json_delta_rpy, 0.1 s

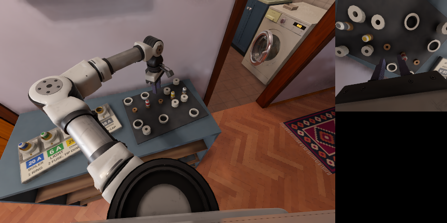R 762 20 926, -1 0 -100, -89 45 1, 33. Base. Camera 244 -5 1419, 60 -4 -80, -6 -100 0

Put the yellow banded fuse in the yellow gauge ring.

{"arm": {"position": {"x": 8.4, "y": -19.9, "z": -4.4}}}
